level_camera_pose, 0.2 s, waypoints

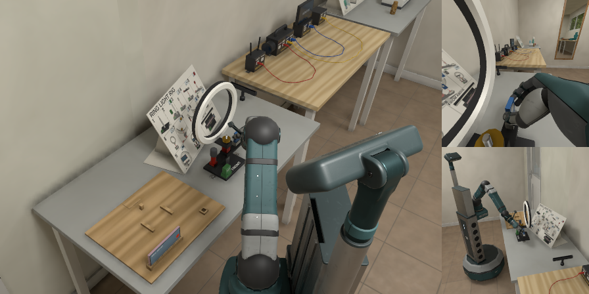R 105 1032 1289, -48 70 52, 68 -8 73, 26, tips 16 25 124, 21 67 125, 4 65 125. Base. Camera 1148, 2 65 76, 100 -3 0
R526758572452570552568492573026t500500500i500500500m500500500 B500500500

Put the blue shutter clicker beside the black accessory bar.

R526759572452570552568492573011t501511497i499490497m500499500
